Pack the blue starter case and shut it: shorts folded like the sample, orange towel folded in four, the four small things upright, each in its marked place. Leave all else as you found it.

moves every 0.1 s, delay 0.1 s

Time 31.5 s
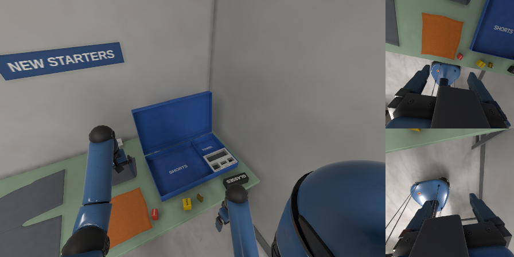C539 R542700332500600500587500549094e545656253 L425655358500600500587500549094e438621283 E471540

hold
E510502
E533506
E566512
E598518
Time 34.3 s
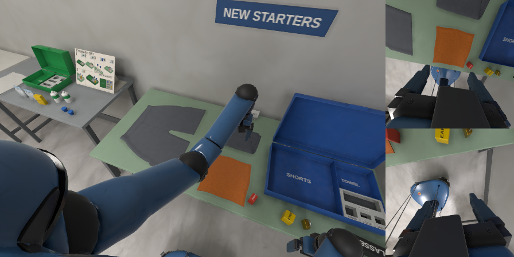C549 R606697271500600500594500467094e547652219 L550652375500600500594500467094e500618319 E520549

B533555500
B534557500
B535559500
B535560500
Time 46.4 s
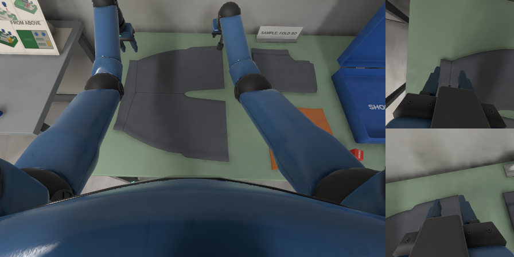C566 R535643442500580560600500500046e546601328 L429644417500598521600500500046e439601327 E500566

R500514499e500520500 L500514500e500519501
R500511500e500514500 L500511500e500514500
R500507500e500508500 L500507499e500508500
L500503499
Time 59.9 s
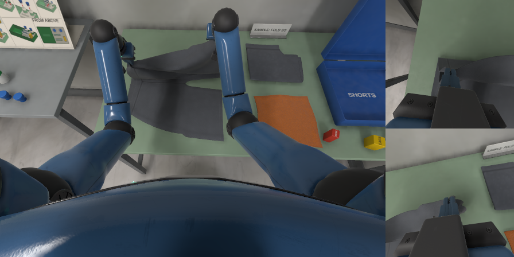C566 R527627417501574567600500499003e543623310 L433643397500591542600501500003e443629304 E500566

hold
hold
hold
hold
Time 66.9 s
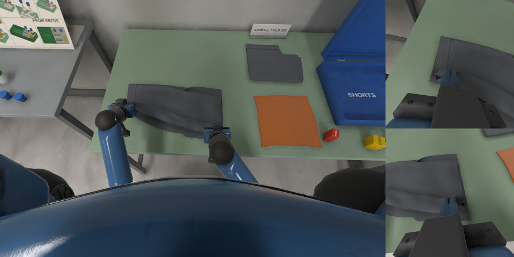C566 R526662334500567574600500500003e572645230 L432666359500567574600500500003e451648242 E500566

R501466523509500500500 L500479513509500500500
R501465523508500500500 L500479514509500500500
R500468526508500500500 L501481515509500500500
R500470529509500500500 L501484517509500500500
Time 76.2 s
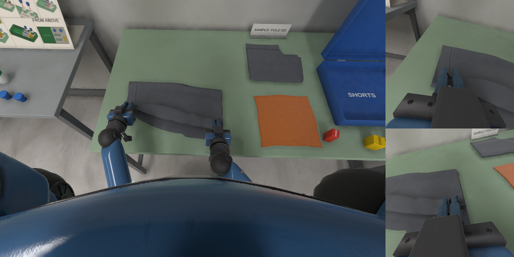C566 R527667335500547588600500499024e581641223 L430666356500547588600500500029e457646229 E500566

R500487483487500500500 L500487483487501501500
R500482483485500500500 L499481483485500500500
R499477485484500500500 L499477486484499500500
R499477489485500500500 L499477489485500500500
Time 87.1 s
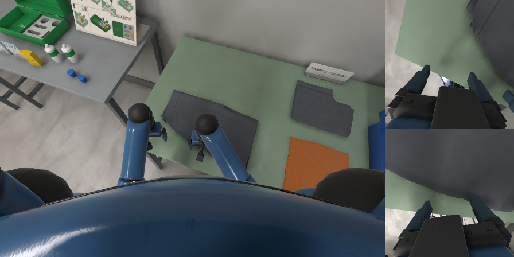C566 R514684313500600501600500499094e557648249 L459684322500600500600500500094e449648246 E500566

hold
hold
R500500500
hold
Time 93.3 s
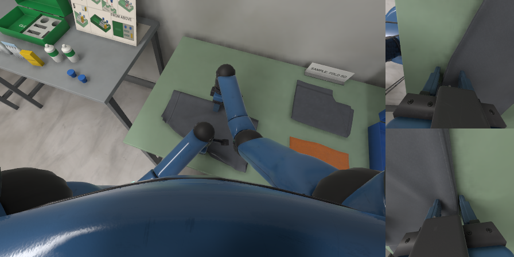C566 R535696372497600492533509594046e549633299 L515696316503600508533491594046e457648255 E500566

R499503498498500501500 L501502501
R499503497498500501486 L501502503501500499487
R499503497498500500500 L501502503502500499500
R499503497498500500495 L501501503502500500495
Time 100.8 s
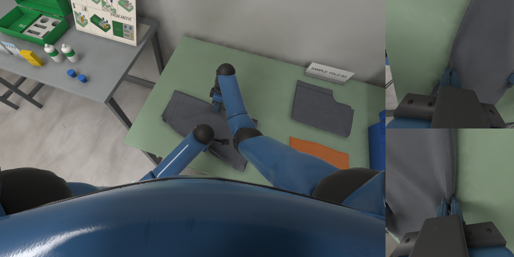C566 R533696368494598482532519593011e549632300 L516696320506598519532480593005e456648254 E500566

R500494498e500492499 L499493500e500491500
R500485499e500482500 L500484500499500500495e500482501
R500478500500500500495e500478500 L501477500e501478501
R500475499e500479500 L500475500e501479501
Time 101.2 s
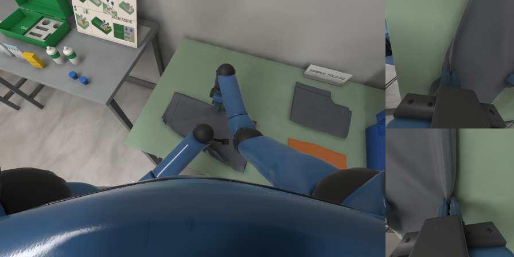C566 R533696368494598482532519593009e549632299 L516696319506598518532481593004e456648253 E500566

R500476499e500479500 L500476500e500479500
R500481500e500479501 L500481500e500479500
R500489501e500483501 L500490500e499484499
hold
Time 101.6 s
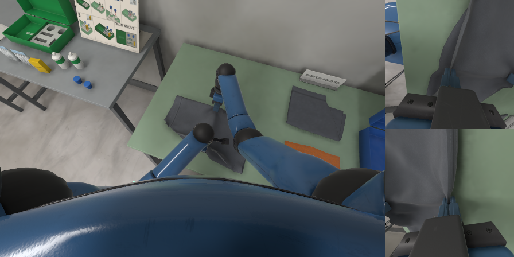C566 R533696368494598482532519593006e549632300 L516696320506598518532481593002e456648254 E500566

hold
hold
hold
hold
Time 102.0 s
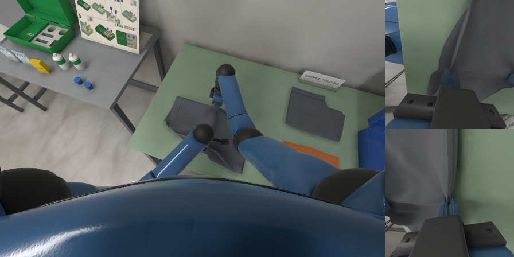C566 R533696368494598482532519593006e549632300 L516696320506598518532481593002e456648254 E500566

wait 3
R500502500 L500502500
R500509500e500509500 L500509500e500509500
R500517500e500518500 L500517500e500518500
R500522499e500522500 L500522500e500522499
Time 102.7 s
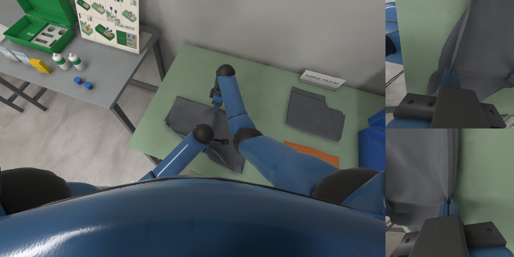C566 R533697368494598482532519593006e549633300 L516697320506598518532481593002e456649254 E500566

R500521500e500521500 L500521500e500521499
R500517500e500521500 L500517499e500520500
R500509500e500513500 L500508499e500513500
hold
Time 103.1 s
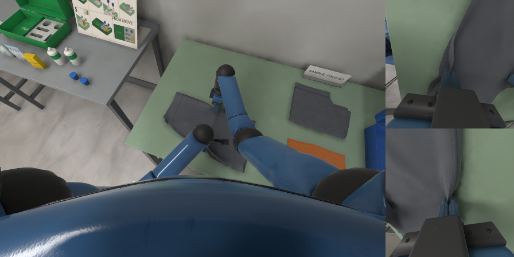C566 R533697368494598482532519593006e549633300 L516696319506598518532481593002e456648253 E500566

hold
L500501500
hold
L500500500500500500510
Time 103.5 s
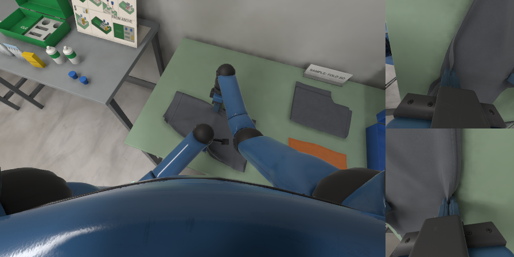C566 R533696368494598482532519593006e549632300 L516696319506598518532481593002e456648254 E500566

L500500499
L499501497499500501521
L499502496498500501500
L499502496498500501527
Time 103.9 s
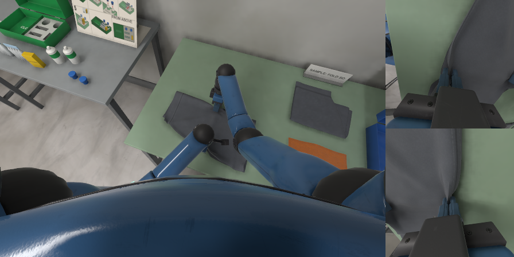C566 R533696368494598482532519593006e549632300 L516697318505599516532483593024e456648254 E500566

L498501496497500501500
L498499495495500501513
L498498494494500502500
L498498493494500503500
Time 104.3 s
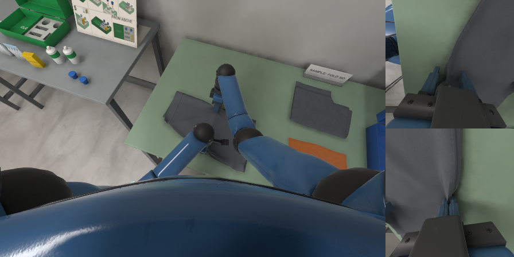C566 R533696368494598482532519593006e550632300 L515697316503599510533490594050e457648255 E500566

L498499495496500502500
hold
hold
L501500504500500500503
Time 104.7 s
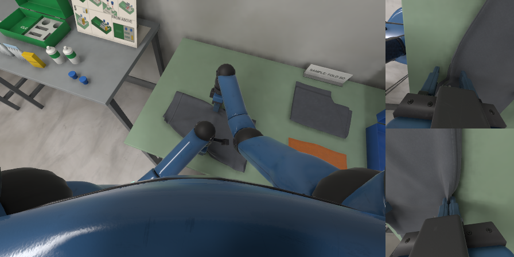C566 R533696368494598482532519593006e549632300 L515696315502600506533494594050e457647256 E500566

L502500508499500500506
L502499509
L502499508
L501501505
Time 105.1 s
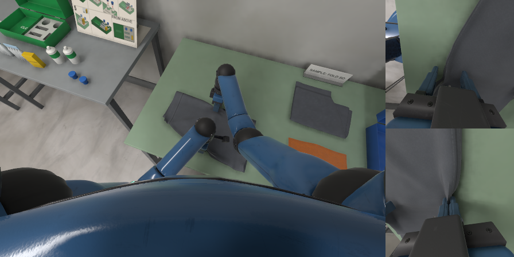C566 R533696368494598482532519593006e549632300 L516696318502600505533495594056e460647258 E500566

L500504501
L500505500
L500504500
L500504500
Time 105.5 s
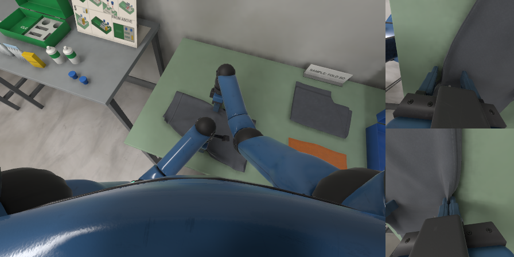C566 R533696368494598482532519593006e550632300 L516698319502600505533495594056e460647259 E500566

L500504500
L500504500
L500504499
L500503499
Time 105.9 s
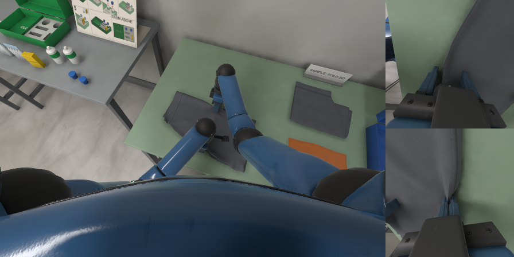C566 R533696368494598482532519593006e549632300 L516700319502600505533494594056e460647258 E500566

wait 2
L500503500499500500495
L500503501499500500490
L500503502
L501503502500500500485
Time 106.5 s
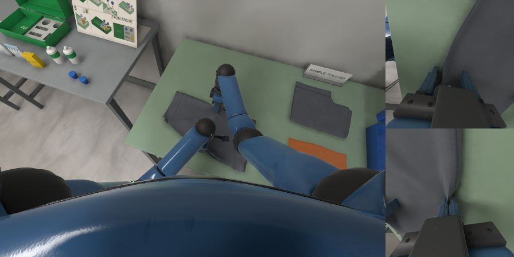C566 R533696368494598482532519593006e550632300 L516700320502600506533494594056e460647259 E500566

L501503503
L500503502500500501493
L500503502
L500503501500500500495
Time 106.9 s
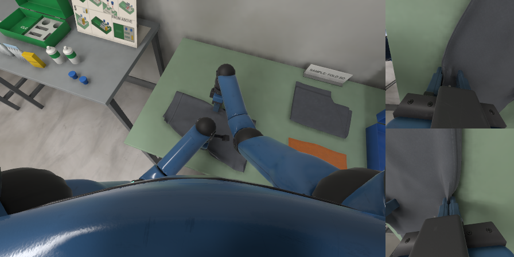C566 R533696368494598482532519593006e549632300 L516699321502600507533493594035e460647259 E500566

L500503502
L500503502500500500494
L501503502
L500503502500500500494
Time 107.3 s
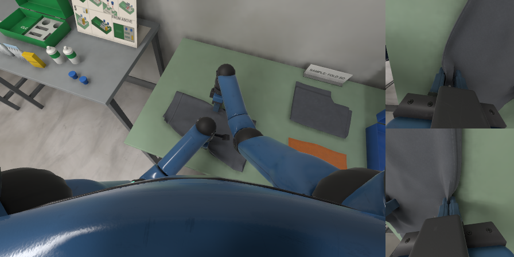C566 R533696368494598482532519593006e550632300 L517699322503600508533491594026e461647259 E500566

L500503503501500500500
L500503502501500500494
L500503502501500499500
L500504503502500499493
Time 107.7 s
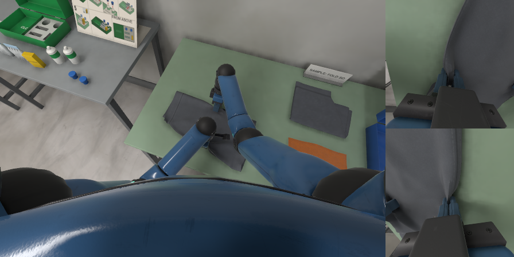C566 R533696368494598482532519593006e549632300 L517699323503599510532489594017e460647259 E500566

L500503503502500500500
L500504502502500500493
L501504503501500499493
L501503503500500500493
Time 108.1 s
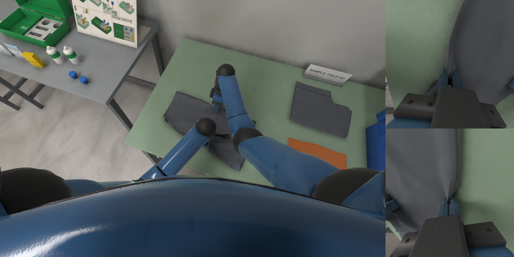C566 R533696368494598482532519593006e549632300 L518699324504599514532486594013e460647259 E500566

L500503502500500500493
L500504501500500500494
hold
hold
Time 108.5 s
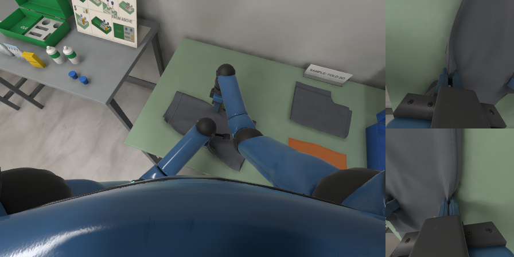C566 R533696368494598482532519593006e549632300 L518699325504599514532485594013e460647259 E500566

hold
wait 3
R500498500 L499501500
R500492500e500492500 L499495500e499492500
R500484500e500482500 L500487500e499483500
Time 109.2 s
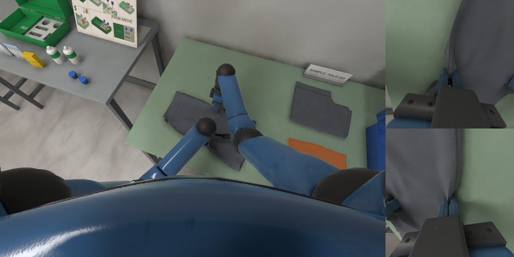C566 R533696368494598482532519593006e549632299 L518699325504599514532486594012e460647259 E500566

R499478500e500478501 L500479500e500478500
R499474500e500479500 L500474499e500479500
R500475500e500480500 L500475499e500480500
R500479500e500480500 L500479500e500480500
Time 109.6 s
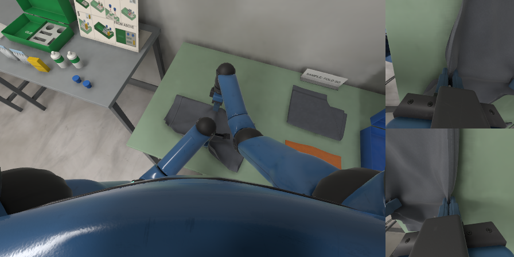C566 R533695368494598482532519593006e549632300 L518698325504599514532486594012e460647259 E500566

R500481500e500480500 L500480500e500480500
R500482500e500480500 L500482500e500480500
R500487500e500480501 L500487500e499480500
R500494500
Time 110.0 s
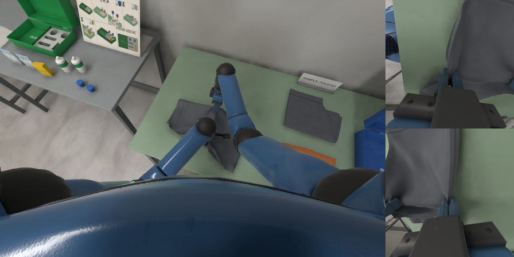C566 R533696368494598482532519593006e549632300 L518700325504599514532486594012e460647259 E500566

hold
hold
hold
hold
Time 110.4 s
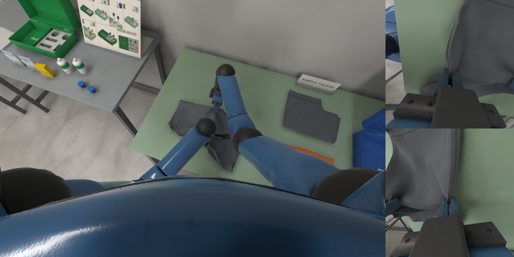C566 R533697368494598482532519593006e549632300 L518700325504599514532486594012e460647259 E500566

hold
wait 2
R500496500e500496500 L500495500e500496500
R500489500e500489500 L500488500e500489500
R500480500e500483500 L500481499e500482500
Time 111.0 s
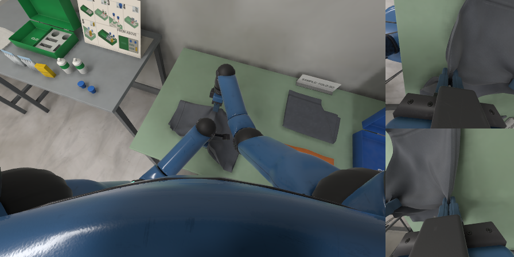C566 R533697368494598482532519593006e549631300 L518700325504599514532486594012e460646259 E500566

R500475499e500480499 L500476499e500480500
R500475499e500480499 L500475499e500479500
R500477499e500480500 L500477500e500480500
R500479500e500480500 L500479500e500480500
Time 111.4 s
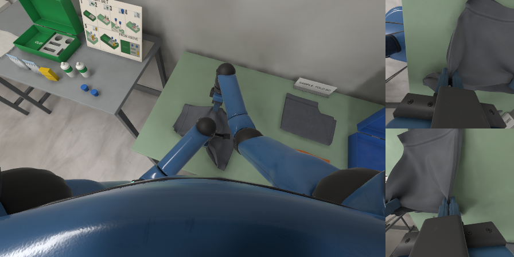C566 R533695368494598482532519593006e549631300 L518698325504599514532486594012e460646259 E500566

R500481500e500480500 L500481500e500480500
R500485500e500479501 L500485500e499480500
R500492500e500486501 L500492500e499487499
hold
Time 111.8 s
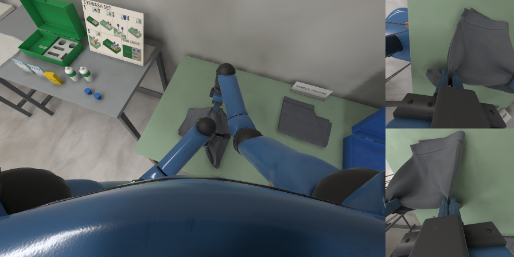C566 R533696368494598482532519593006e549632300 L518700325504599514532486594012e460646259 E500566

hold
hold
hold
L500499499
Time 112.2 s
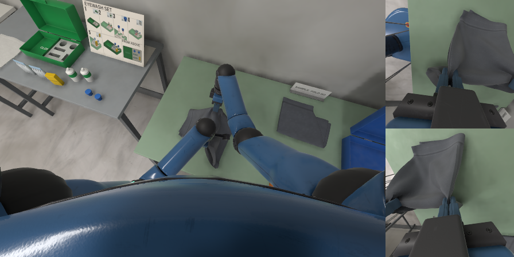C566 R533697368494598482532519593006e549632300 L518700325504599514532486594012e460647259 E500566

hold
R500499500500501500500 L499498499500501500500
R501495500502503501500 L497489500501503501500
R502491501505506501500 L494480502501505502500
R502488501505507502500 L493478503501507503500
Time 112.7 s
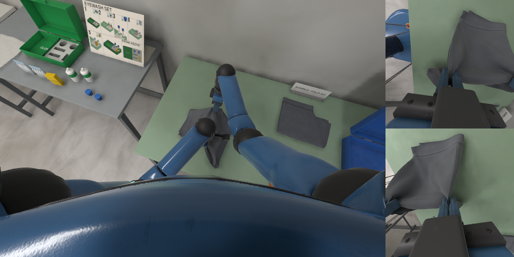C566 R533695368492598484535517592006e550634297 L517697325504599514535485592012e460647258 E500566

R503485501503507502500 L493481504501507503500
R503484501502507502500 L492483505501507503500
R502484500502507503500 L492484505501507503500
R502484500502507503500 L492484504502506504500
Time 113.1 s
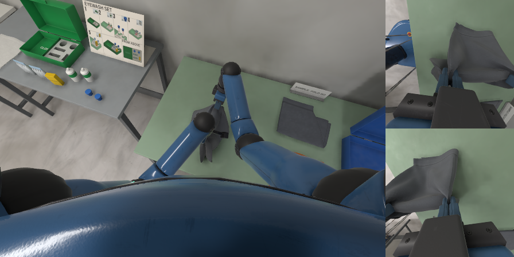C566 R534689368488599490544514589006e552636295 L513689327501599515546486588012e460647260 E500566

R503484501502507503500 L492484505502506504500
R502485501502507503500 L492486506501507503500
R502487501502508503500 L491487508501508503500
R502489501502508503500 L490488509502508503500
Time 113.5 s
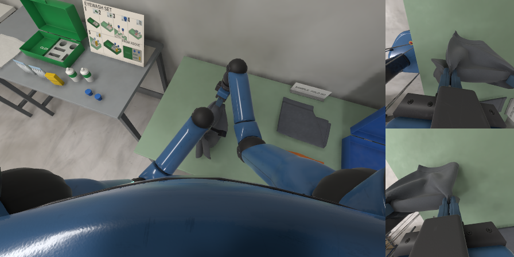C566 R535683369482598495553514584007e554637293 L510683329498598518556487582007e461646261 E500566

R502489501502508502500 L490488509502508503500
R502488502502508502500 L490488509502509503500
R501487502503508503500 L491488509503509503500
R501488500503509503500 L491489509503508503500
